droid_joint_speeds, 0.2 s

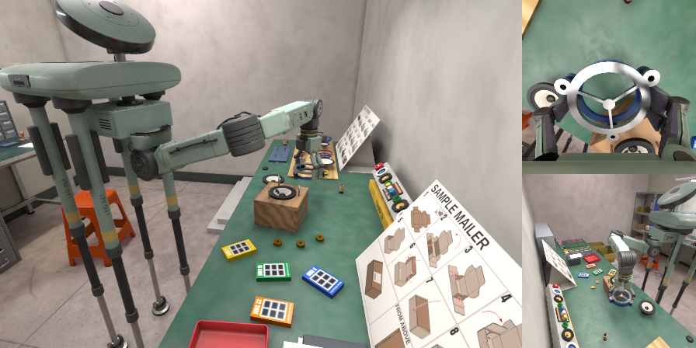R joints 2 109 -89 90 -70 91 26, 610 379 121, 0 0 -100, 88 -47 0, 104. Torso joints 611. Base. Camera 947 -542 533, -47 79 -40, 87 50 -2

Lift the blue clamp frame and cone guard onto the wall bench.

[-0.17, -0.23, -0.26, -0.06, -0.23, -0.23, 0.04, 0.20, 0.000, 0.000, 0.000, 0.00]
